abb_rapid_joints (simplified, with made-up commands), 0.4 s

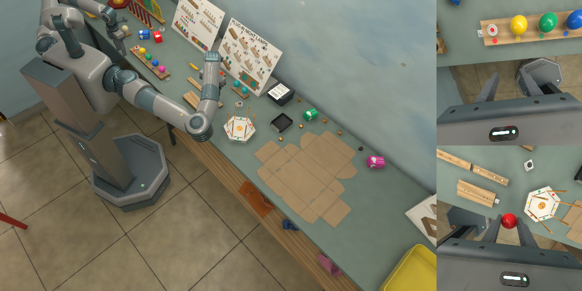R joints 80 103 -66 127 -80 101 33, 320 -554 208, 0 -1 -100, -13 -99 1, 43. L joints 101 46 -108 130 90 -77 66, 461 200 96, 0 0 -100, -29 -96 0, 59. Torso joints 640. Base. Camera -550 -1046 1364, 46 24 -85, 48 -88 1
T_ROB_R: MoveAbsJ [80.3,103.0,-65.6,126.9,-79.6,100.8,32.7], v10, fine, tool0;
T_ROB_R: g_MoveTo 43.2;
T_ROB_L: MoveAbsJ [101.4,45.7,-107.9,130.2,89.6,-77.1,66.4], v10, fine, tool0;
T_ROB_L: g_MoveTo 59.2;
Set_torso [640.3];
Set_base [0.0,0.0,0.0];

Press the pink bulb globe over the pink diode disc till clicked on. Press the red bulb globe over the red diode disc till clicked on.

T_ROB_R: MoveAbsJ [79.3,83.4,-63.5,134.0,-79.7,102.0,58.7], v400, fine, tool0;
T_ROB_R: g_MoveTo 33.6;
T_ROB_L: MoveAbsJ [102.4,59.6,-111.8,131.1,87.4,-77.6,53.8], v300, fine, tool0;
Set_base [0.0,0.1,0.0];
